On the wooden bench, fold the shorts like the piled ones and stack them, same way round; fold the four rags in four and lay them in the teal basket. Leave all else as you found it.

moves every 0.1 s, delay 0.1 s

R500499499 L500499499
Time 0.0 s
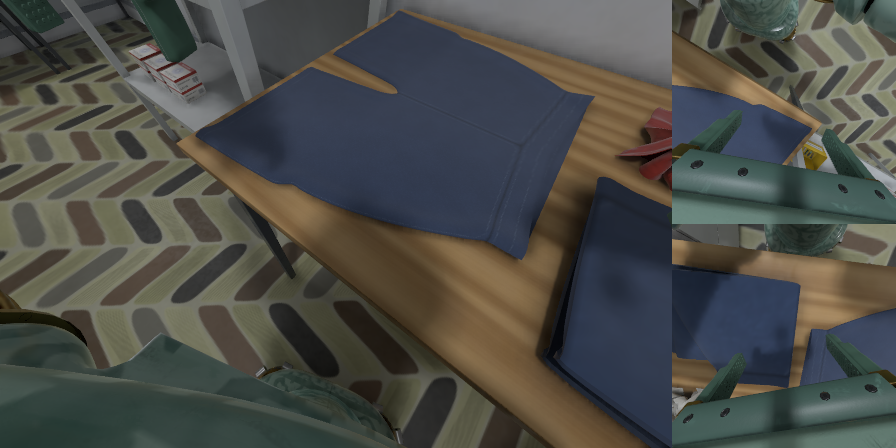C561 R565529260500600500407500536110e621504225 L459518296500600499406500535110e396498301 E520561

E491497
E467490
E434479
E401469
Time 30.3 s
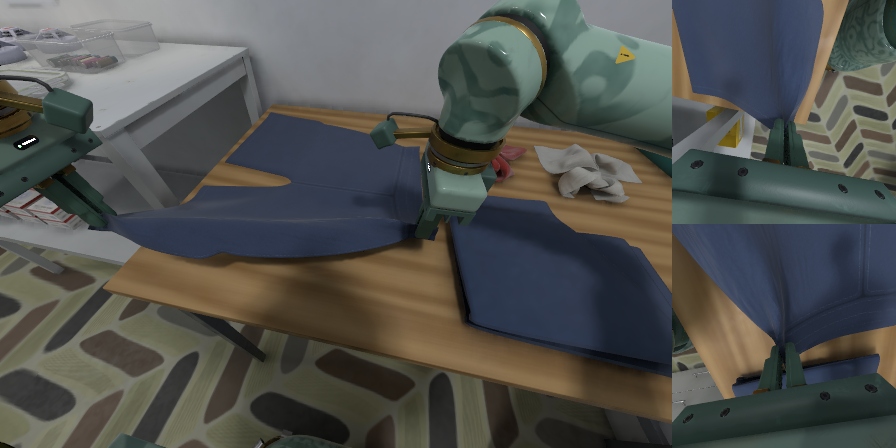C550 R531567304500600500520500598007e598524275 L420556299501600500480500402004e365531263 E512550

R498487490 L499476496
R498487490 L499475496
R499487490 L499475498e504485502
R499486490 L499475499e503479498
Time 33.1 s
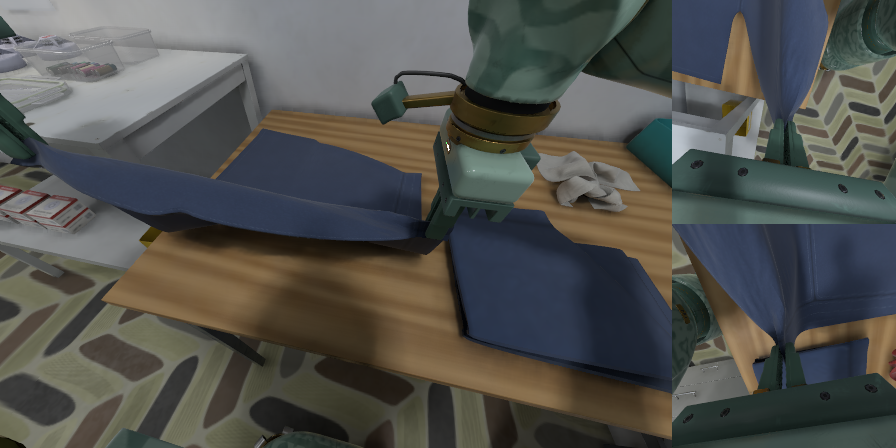C550 R529556295500600500520500598007e597519274 L420532301501600500480500402004e369515266 E512550

B519500500
B519500500
B517500500
B514501500
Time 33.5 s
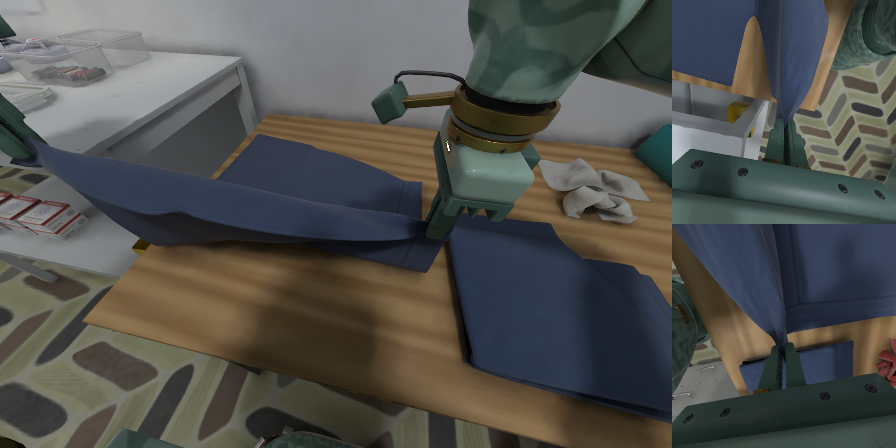C550 R529556295500600500520500598007e597519274 L420532301501600500480500402004e369515266 E512550

B512501500
L499499499 B508500500
B504500500
hold
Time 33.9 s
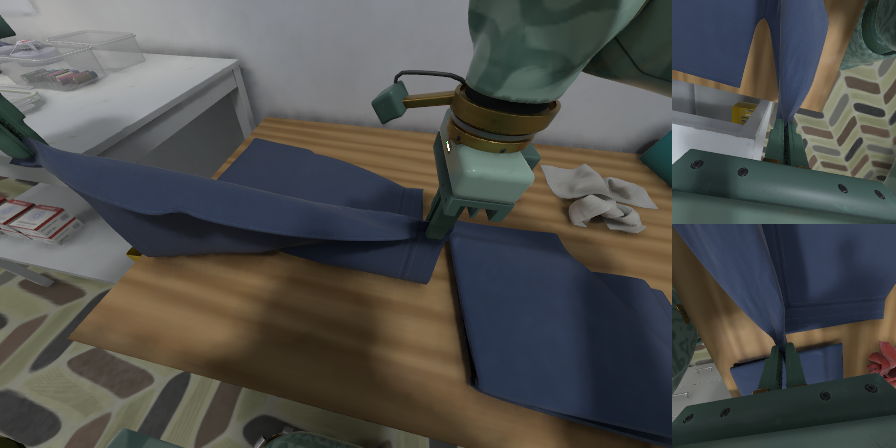C550 R530556295500600500520500598007e597519274 L420532301501600500480500402004e369515266 E512550

hold
hold
hold
hold
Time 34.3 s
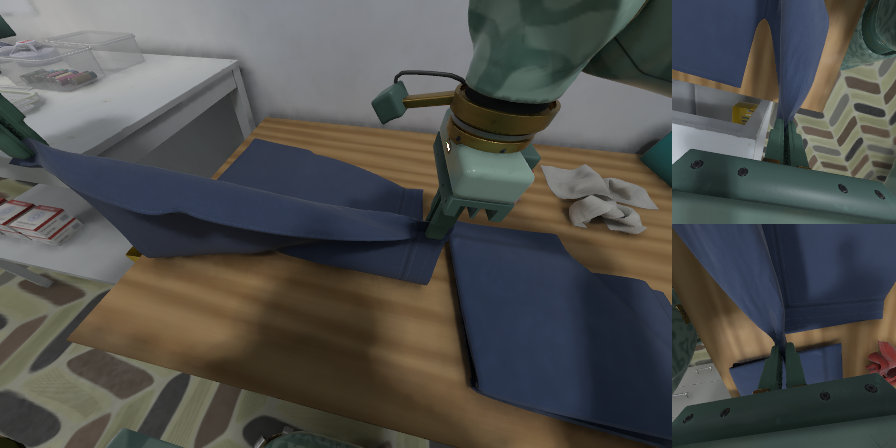C550 R529556295500600500520500598007e597519274 L420532301501600500480500402004e369515266 E512550

hold
hold
hold
hold
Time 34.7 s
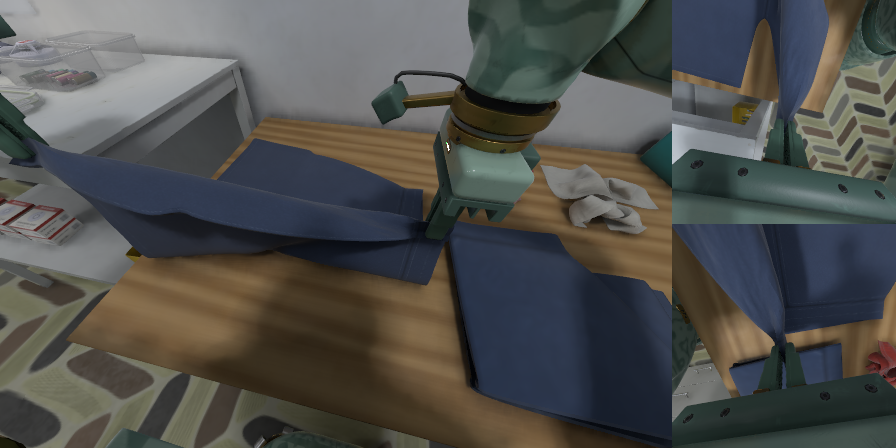C550 R529556295500600500520500598007e597519274 L420532301501600500480500402004e369515266 E512550

hold
hold
hold
hold
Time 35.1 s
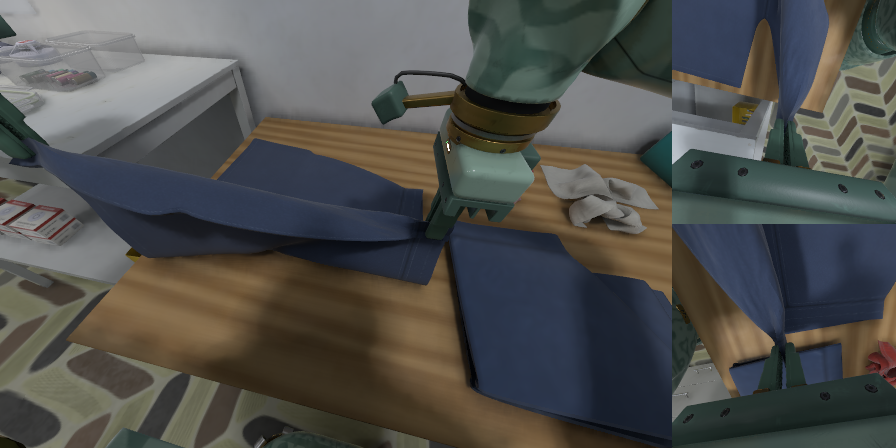C550 R529556295500600500520500598007e597519274 L420532301501600500480500402004e369515266 E512550

hold
hold
R500498501 L502498505
R501497502499500500500 L503496512
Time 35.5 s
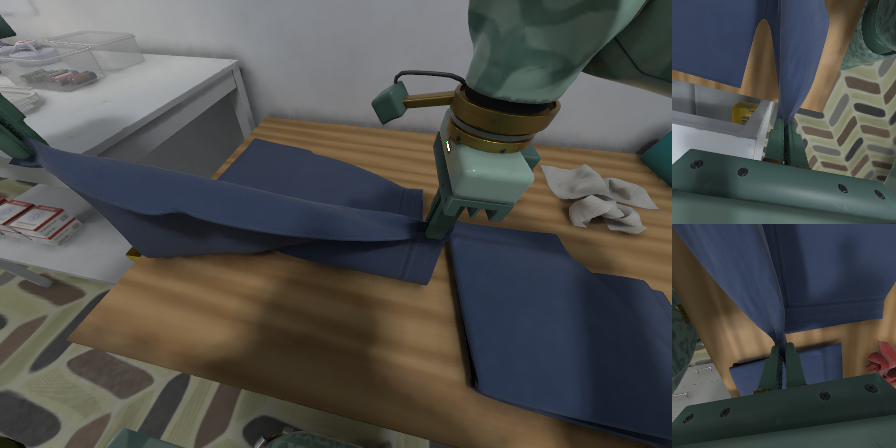C550 R529556295500600500520500598007e597519274 L420532301501600500480500402004e369515266 E512550

R502496504498500500500 L505494519
R502496505498500500500 L506493523
R502496506498500500500 L507494525
R503496506497500501500 L507495526
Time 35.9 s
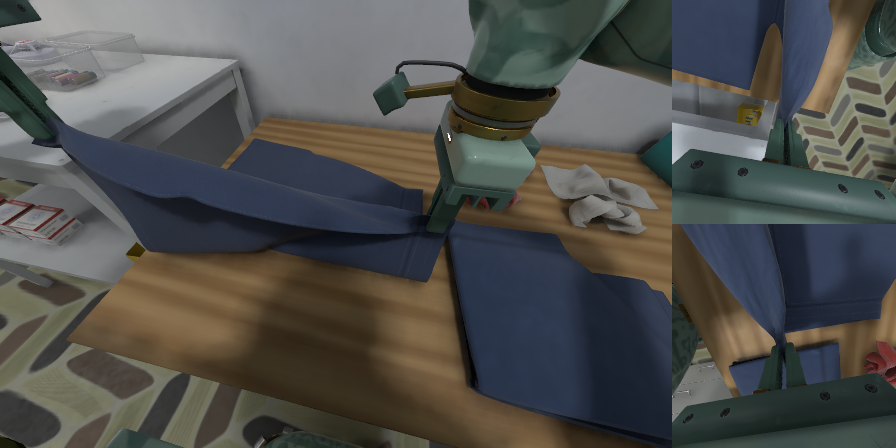C550 R530555297499600497520503598007e597518274 L422530309501600499480499402004e372512271 E512550

R503497507 L506496526501500501500
R503498507498500500500 L506496525
R502498507498500500500 L507498525
R502498508497500500500 L507499526
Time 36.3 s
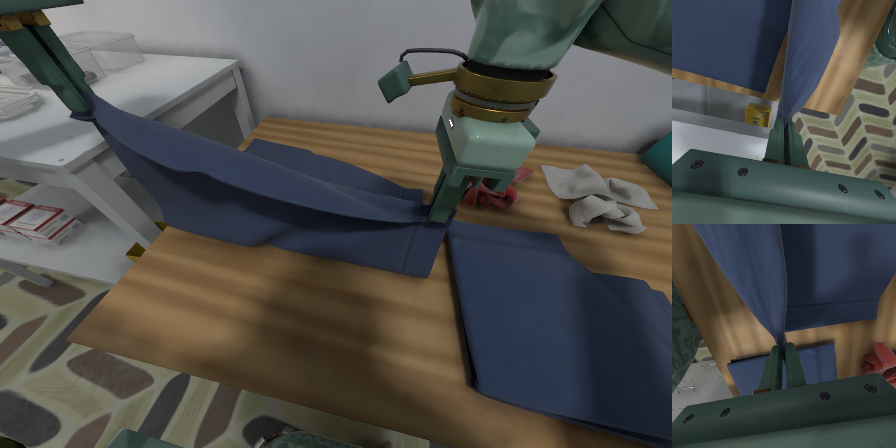C550 R531554300498600494520507598007e596517274 L425529320500600499480499402004e378507277 E512550

R503500509497500500500 L506500526
R503501510498500500500 L506501526502500500500
R503501510498500501500 L507503526
R503502511498500501500 L507504527
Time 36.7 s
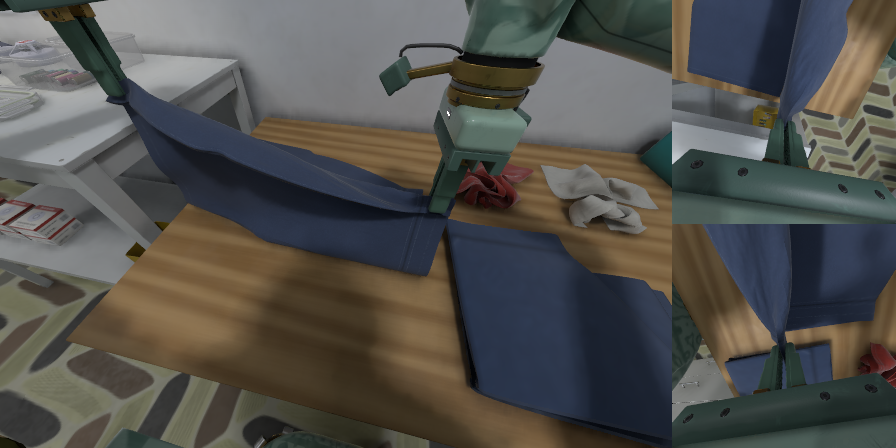C550 R532554304498599489520511597007e595516275 L428529332500600500480500402004e384505283 E512550

R504503511497500500500 L506505527
R503504512497500500500 L506506526502500500500
R503504512498500500500 L506507525
R503504512498500500500 L506507525
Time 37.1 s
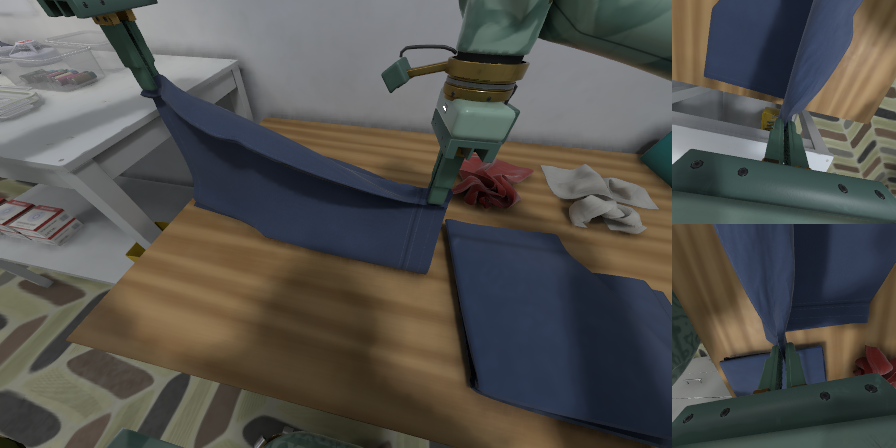C550 R533555309497599485520516597007e593516276 L431531344500600501480501402004e391505290 E512550

R504504511498500501500 L506508525502500500500
R504505510498500501500 L506509524
R503506510497500500500 L505509522
R503506510497500500500 L505510521502500500500
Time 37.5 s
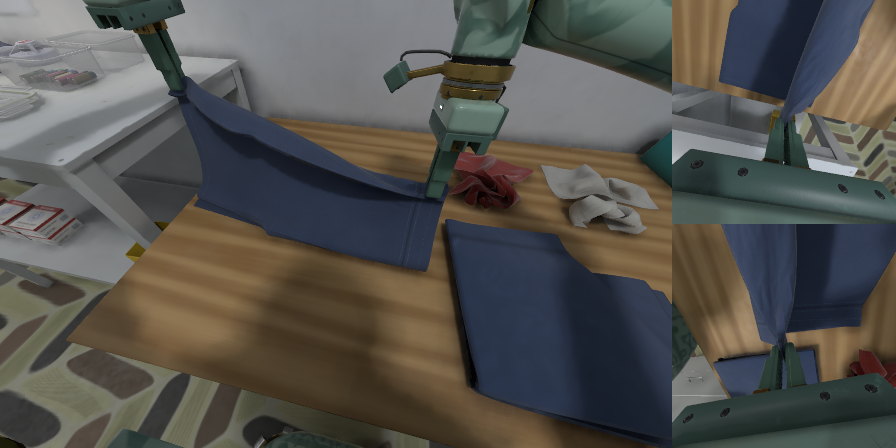C550 R535557314496598481520519596007e591517277 L433535355500600502480502402004e398506296 E512550

R502506509497500500500 L505513520
R503507509497500501500 L505515519502500499500
R503508509497500501500 L504516519502500499500
R503509509497500500500 L504519518502500500500
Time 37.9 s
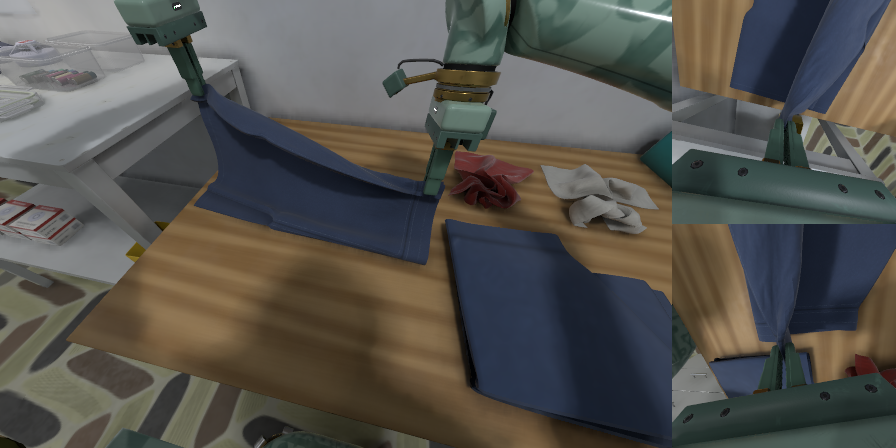C550 R536561319495597476519525595007e588518279 L436541364501600504480504402004e404509301 E512550

R502510508497500500500 L504521517502500500500
R502511508497500500500 L505522517502500500500
R502511508497500501500 L504522516502500500500
R502510507496500501500 L504522515502500500500
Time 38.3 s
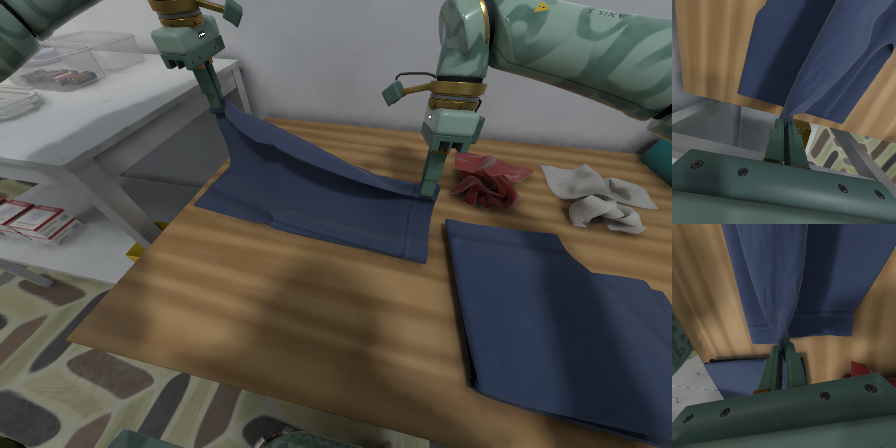C550 R536565323494596471519530594007e584520281 L438551372502600506480506402004e409515305 E512550

R502510506496500500500 L504523514502500500500e508518507
R502510506497500500500 L503523513503500500500
R502510506497499501500 L503523512
R502509505497499501500 L502523511502500499500
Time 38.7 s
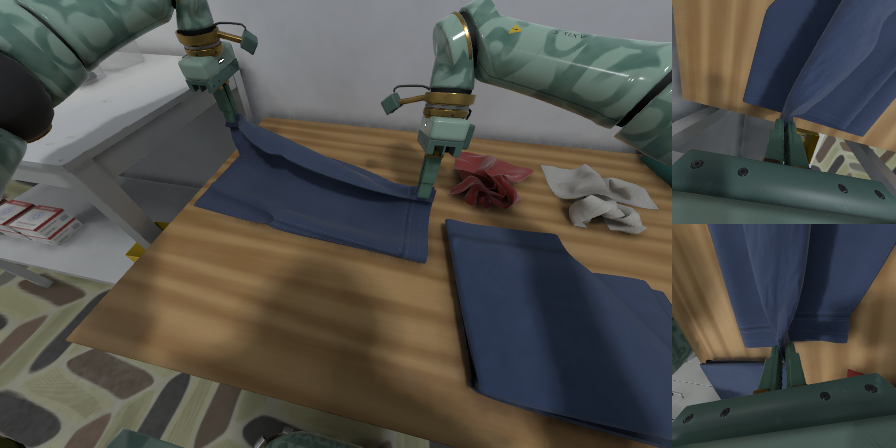C550 R537570326493594466519535592007e580522283 L440561379502600508480509402004e413521308 E512550

R502509505497500500500 L502524511502500499500
R501509505497500500500 L502524510502500500500
R501508504497500500500 L502519508502500500500
R501505502498500500500 L501513505
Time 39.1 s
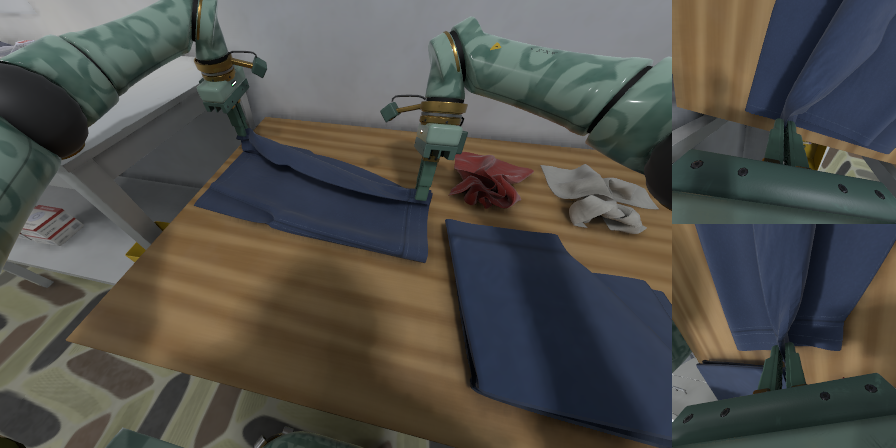C550 R538575329492592461518540590007e575525285 L441572384503599510480511403004e416528310 E512550

R501502500499500500500 L500506502
hold
hold
hold
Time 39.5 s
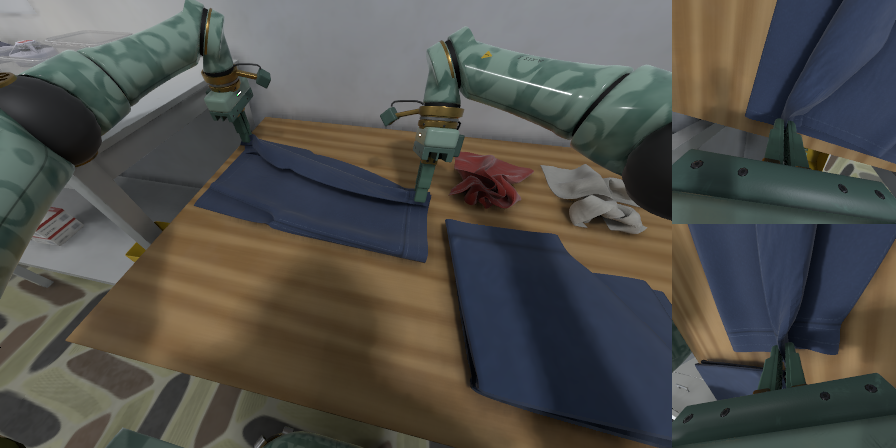C550 R538576330491591459518542589007e573526286 L441576385503599511480512403004e417530311 E512550

hold
R500497498 L499492496
R499495497501500500500 L498485493
R499493495502500500500 L497477489499500501500
R499491493503500499500 L496472485
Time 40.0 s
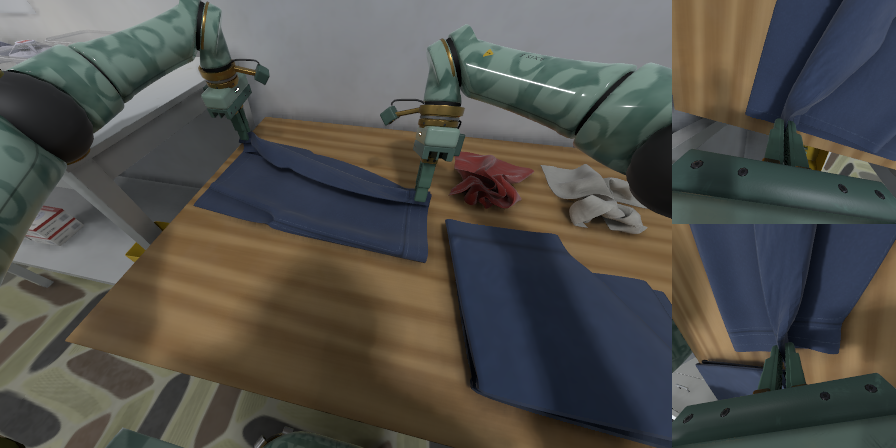C550 R538575329491591460518541589007e575525285 L441572383503599511480512403004e414527309 E512550

R499490492 L496471483498500500500
R498490492502500500500 L495471483498500500500
R498490492503500500500 L496472482498500501500
R499490492503500499500 L496472481
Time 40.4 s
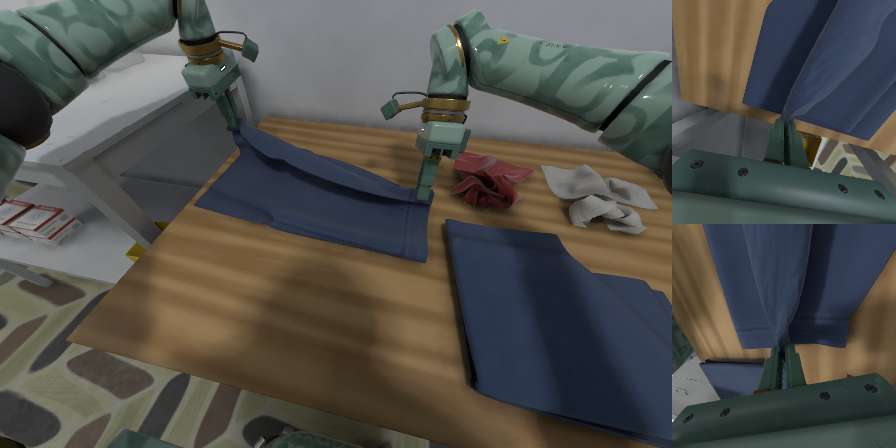C550 R537572327492593463519538591007e578523284 L439561378502600509480510403004e410522307 E512550

R498489491502500499500 L495473480498500500500
R498489491502500500500 L494474479
R498489491502500500500 L495475478498500501500
R498488490503500499500 L495474477497500501500
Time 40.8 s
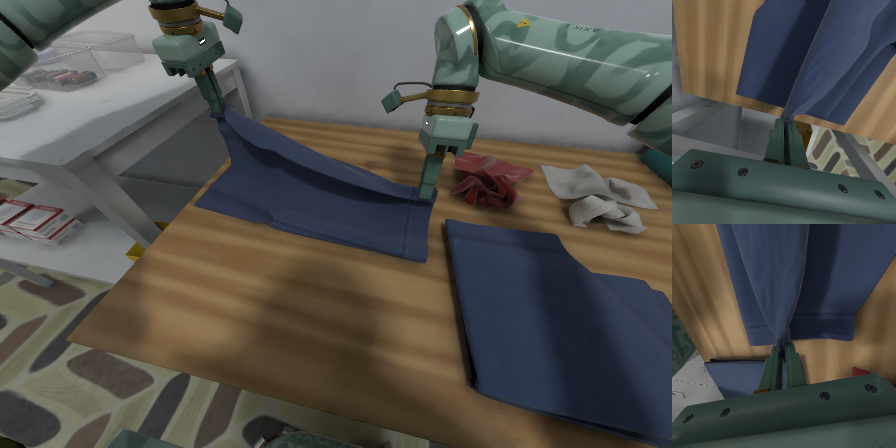C550 R537567323493594467519534592007e583521282 L437550369502600507480507402004e405515303 E512550

R498487489 L494475476
R498487489502499500500 L493475475497500500500
R497488488503500500500 L493477475497499501500
R497488488503500500500e508498496 L493478474497499501500
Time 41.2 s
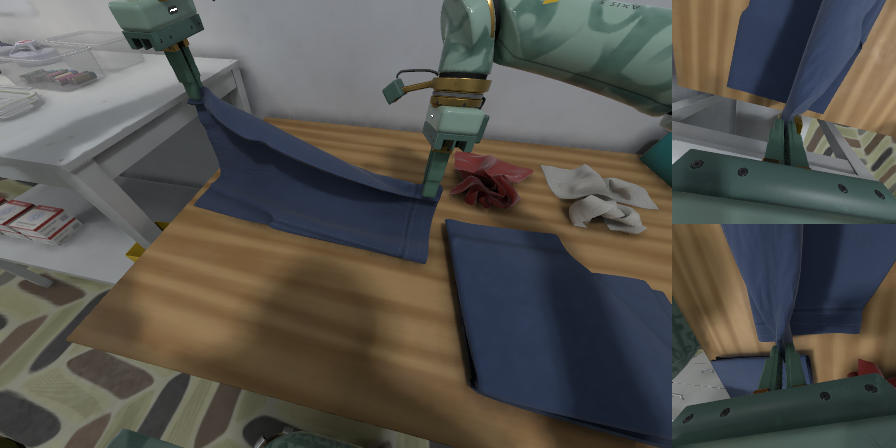C550 R536562319494596471519530594007e587518279 L434539358501600503480504402004e399508297 E512550

R497489487503500499500e508500496 L493481472
R497490487503500499500 L493483472498500500500
R497491486503500499500 L493485471
R497492486503500499500 L493486470
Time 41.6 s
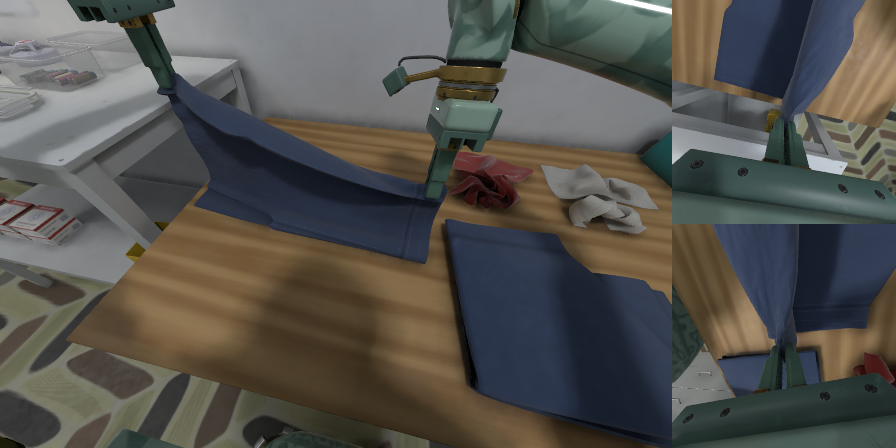C550 R534558314495597475520525595006e590517278 L432532348500600501480501402004e394505292 E512550

R496492484504500499500 L492488469
R496493484504500499500 L492490470
R497495487503500500500 L494492474
R498496490502500500500 L495495480
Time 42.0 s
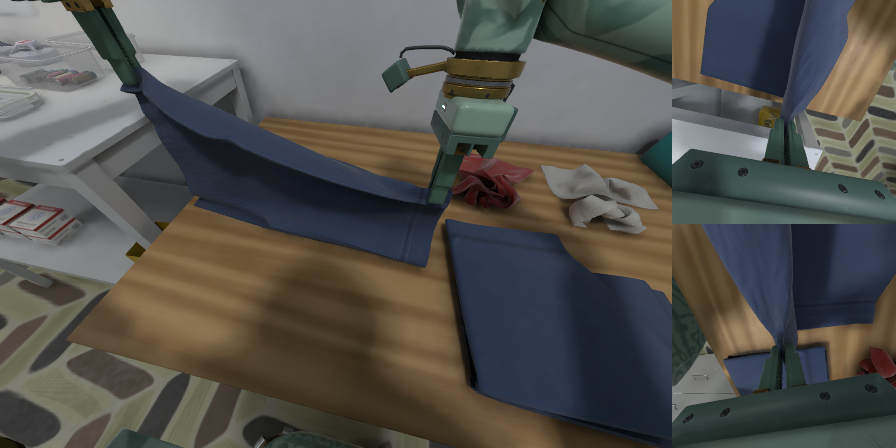C550 R533555308496598481520519596006e593516276 L429527336500600501480501402004e387503285 E512550

L497497489
R500499498
hold
hold
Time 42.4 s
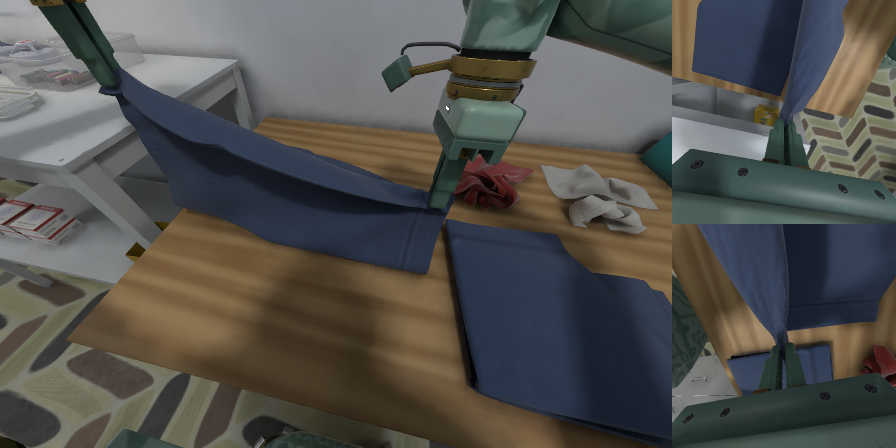C550 R532554305496598483520517596006e594516276 L427526331500600500480500402004e384503282 E512550

L500499499
hold
hold
R501502501 L500505501
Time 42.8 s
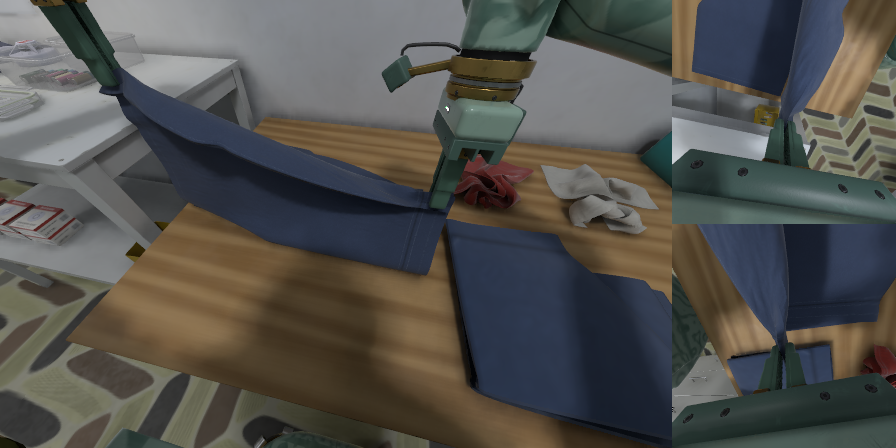C550 R532554305496598483520518596006e594516276 L427526331500600500480500402004e385503282 E512550

R501504504 L501511503e499510506
R502506507 L502516507
R502507509499499500500 L503518511
R502507510498499500500 L504516514
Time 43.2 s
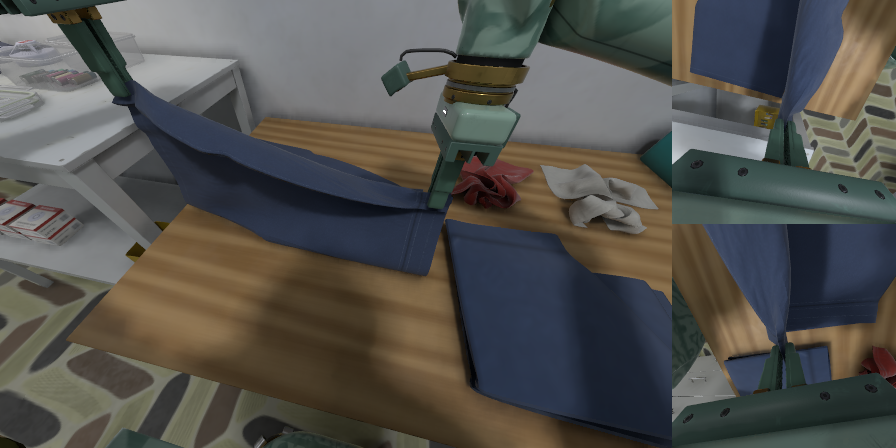C550 R533556308496598483520518596006e593518276 L428531333500600500480500402004e384508285 E512550

R503506511498500500500 L505514518
R503506511498500501500 L506512521
R503505510497500501500 L506512522500500500500
R503505510497500500500 L506512523
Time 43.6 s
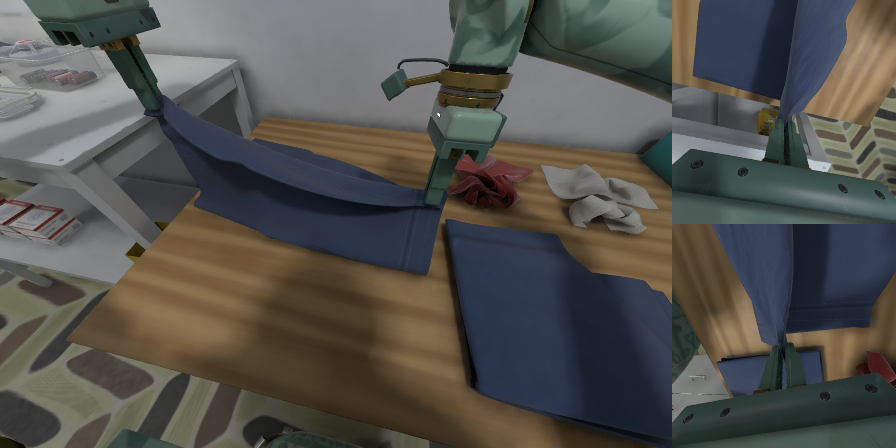C550 R534559312495598479519521596006e592518277 L430537340500600500480500402004e387509289 E512550

R503505511497500500500 L506512523
R503506510497500500500 L505512522
R503506509497500501500 L505513521
R503506508497500501500 L505514520
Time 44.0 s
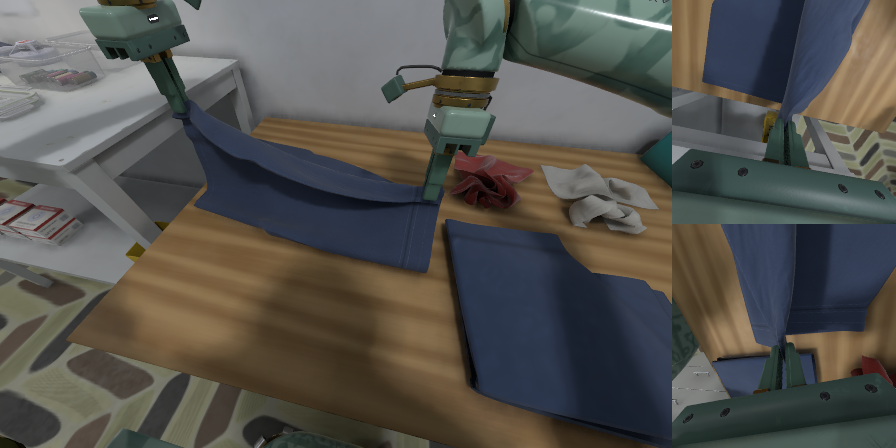C550 R535561317495596474519526595006e588519279 L433543351500600499480499402004e393511295 E512550

R503506508497500501500 L505515519502500500500
R502506508497500500500 L505516519
R502506507497500500500 L504516519
R502506507497500500500 L504517518501500500500
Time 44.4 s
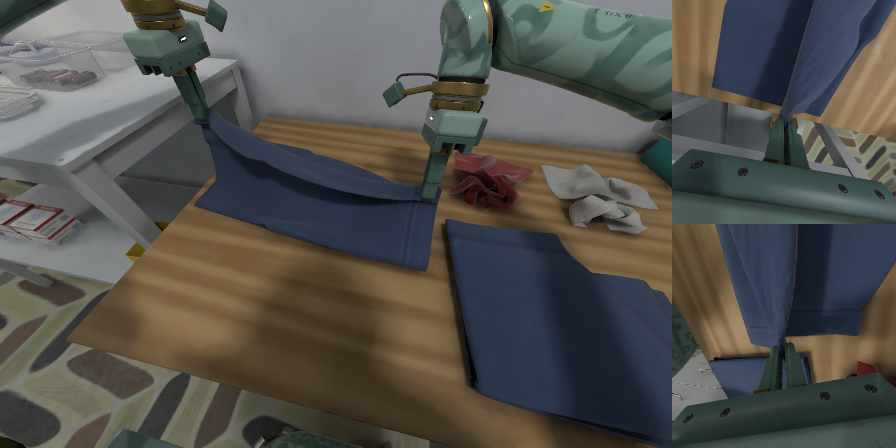C550 R536565321494595469519532593006e585520281 L435550360500600501480501402004e399514300 E512550

R502507506498500501500 L505517517502500500500
R501506505498500501500 L505517517
R502506505498500500500 L505518516502500499500
R502507505498500500500 L504519516503500499500
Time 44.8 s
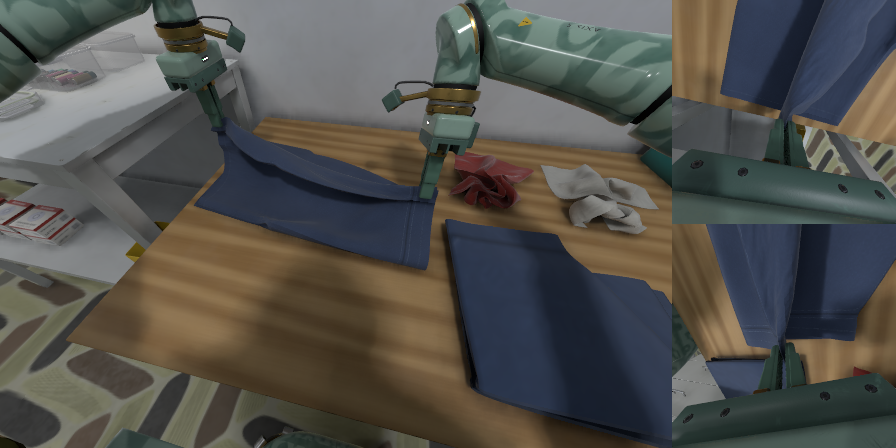C550 R537568324492593465518536592006e582521283 L437558368500600502480502402004e404518304 E512550

R501507505498500500500 L503519516
R501508505498500500500 L504519516502501500500
R501509505498500500500 L504519516503501500500
R502509505498500500500 L503519515503500500500
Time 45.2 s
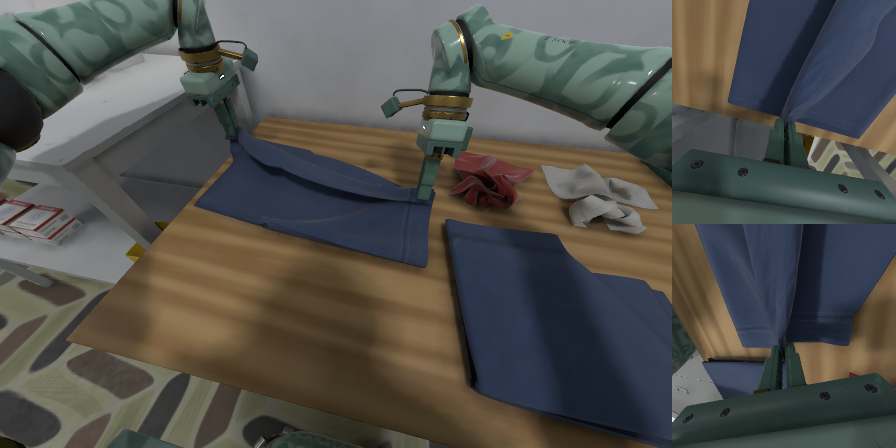C550 R537571326492592462518539590006e578523284 L439567375501600504480505402004e409523307 E512550

R501510504498500500500 L503518515
R501509503 L503515512502500500500
R501507502499500500500 L503511508
L501504504
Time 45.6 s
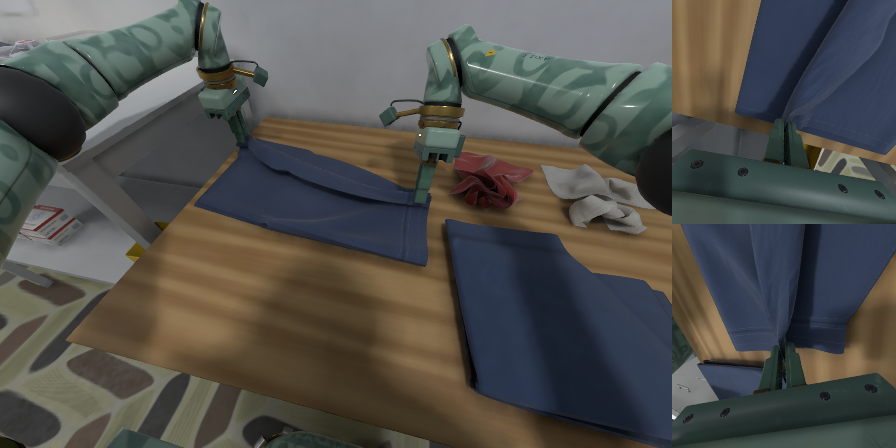C550 R538576328492591459519542589006e574526285 L440575381501600507480507402004e415528310 E512550

L500500501501500500500
hold
L499499499
hold
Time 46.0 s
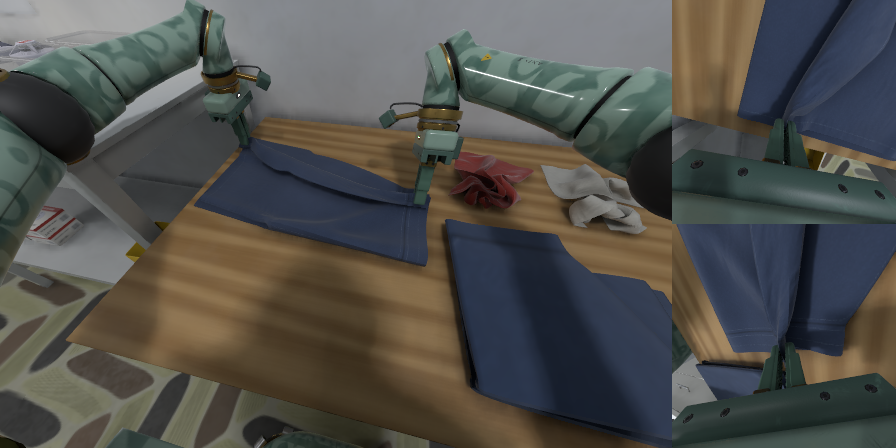C550 R538577329492591459518542589006e574526286 L441576383502600508480508402004e416529310 E512550

hold
R501502502501500500497 L500503502500500500508
R501505504501500500514 L501506505500500500516
R501504504503500499500 L501505506
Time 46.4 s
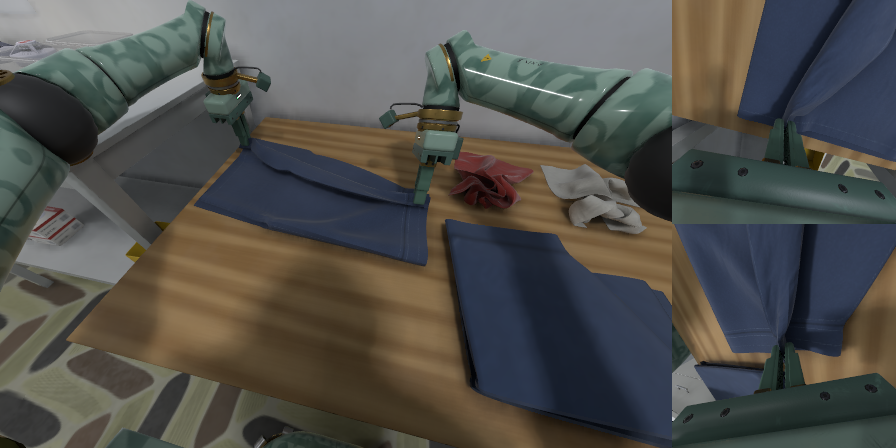C550 R538578330491591459519541589008e574526286 L440578384502600508480508402017e416529311 E512550

R501500504506500499517 L501501505501500500518
R501497503507499499500 L501498503
R501497503507499499518 L502498503500500500518
R501496504508500499500 L501499504
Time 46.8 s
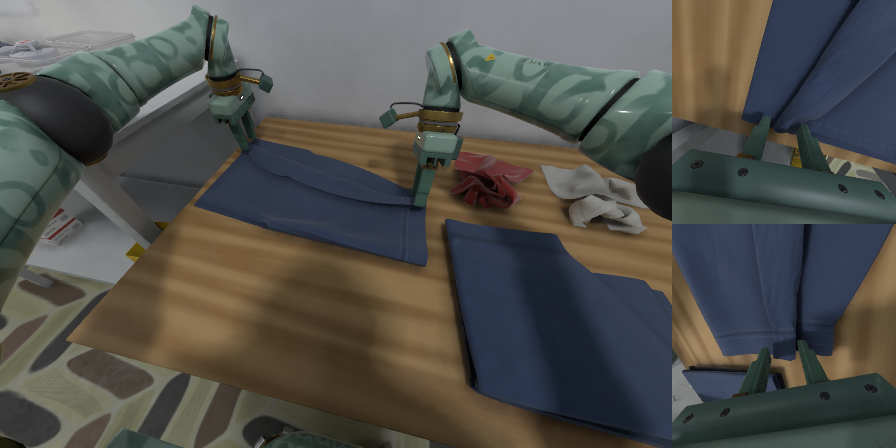C550 R538578331493594467518534592052e576527285 L441578386502600508480509402052e420530312 E512550

R500494503507500499500 L500499503
R500495501504500499500 L500499501
hold
R500499500
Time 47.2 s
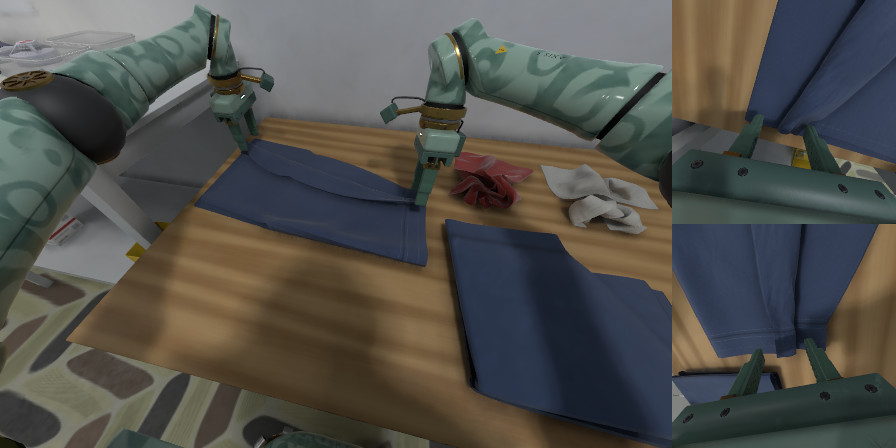C550 R539576333495597475519526595056e579525284 L441578387502600508480508402056e424530312 E512550

hold
R499499499500500500497 L500498499501500500497
R499494499502500500500 L500492498500500500500
R499487499504500499492 L500484497499500500493
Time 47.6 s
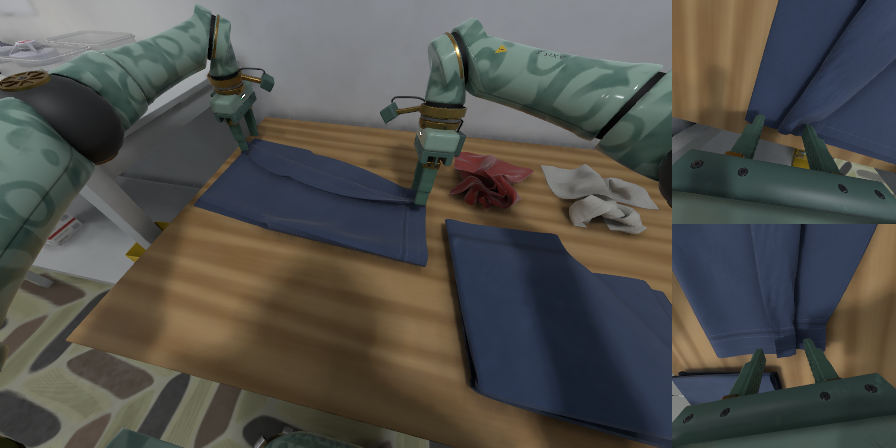C550 R539576333495597475519526595053e579525284 L441578387502600509480509402053e423530312 E512550

R497484498506500499500 L503481493499500500500
R492486497508500499489 L505483489498500501488
R486491496508500499500 L509488483497500501500
R480496496506500499489 L515494476497500500489
